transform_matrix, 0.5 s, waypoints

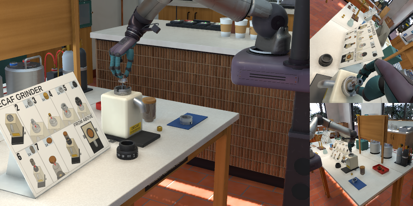R 567 72 243, 0 -1 -100, 44 90 -1, 15, tips 15 32 124, 24 63 126, 6 62 125, -10 43 56, -22 41 51. Base. Camera -216 1616 675, 37 -88 -30, -92 -39 1
matrix: -0.896 0.444 -0.001 0.567 0.444 0.896 -0.008 0.072 -0.003 -0.008 -1.000 0.243; gripper: 0.015; thumb: 0.015 0.032 0.124; index: 0.024 0.063 0.126; middle: 0.006 0.062 0.125; ring: -0.010 0.043 0.056; little: -0.022 0.041 0.051
base: 0.000 0.000 0.000

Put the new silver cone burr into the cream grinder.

matrix: -0.896 0.444 -0.001 0.567 0.444 0.896 -0.008 0.071 -0.003 -0.008 -1.000 0.224; gripper: 0.000; thumb: 0.016 0.042 0.121; index: 0.023 0.058 0.124; middle: 0.006 0.058 0.123; ring: -0.010 0.044 0.055; little: -0.021 0.041 0.051
